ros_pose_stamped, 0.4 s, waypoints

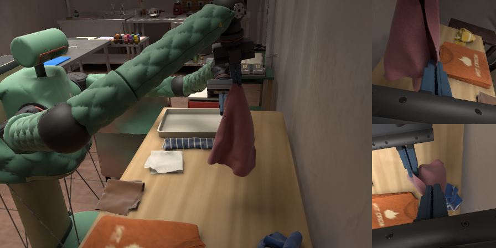R 857 -305 442, 14 9 -99, 99 7 15, 2. L 821 -283 338, -1 -90 -44, -100 1 0, 2. Base. Camera 799 -1165 746, -10 88 -46, 99 9 -4
right_pose: {position: {x: 0.8574, y: -0.3048, z: 0.4418}, orientation: {x: 0.676, y: 0.732, z: 0.082, w: 0.023}}
right_gripper: {position: 0.0016}
left_pose: {position: {x: 0.8209, y: -0.2832, z: 0.3382}, orientation: {x: 0.598, y: -0.601, z: 0.374, w: 0.377}}
left_gripper: {position: 0.0019}
base: {forward: 0.0000, left: 0.0000, turn_left: 0.000}

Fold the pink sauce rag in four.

right_pose: {position: {x: 0.8573, y: -0.3046, z: 0.4419}, orientation: {x: 0.676, y: 0.732, z: 0.082, w: 0.023}}
right_gripper: {position: 0.0000}
left_pose: {position: {x: 0.8213, y: -0.2837, z: 0.3376}, orientation: {x: 0.598, y: -0.600, z: 0.375, w: 0.376}}
left_gripper: {position: 0.0005}
